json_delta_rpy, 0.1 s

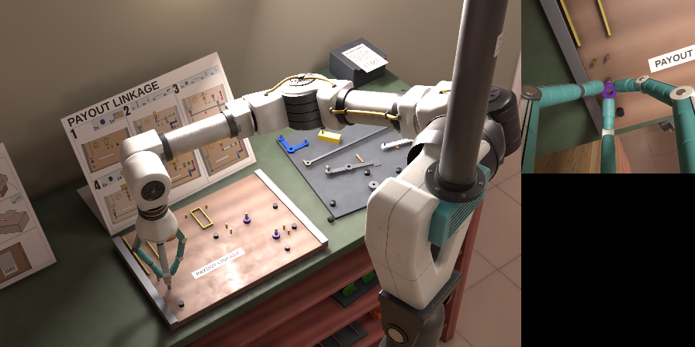R 514 158 69, 0 0 -100, -91 -41 0, 12, tips 0 -12 199, 12 7 199, -10 6 200. Base. Camera -371 800 1395, 49 -53 -70, -76 -65 -4

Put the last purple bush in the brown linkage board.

{"arm": {"position": {"x": 0.0, "y": -0.1, "z": -2.1}, "grip": 0.00}}
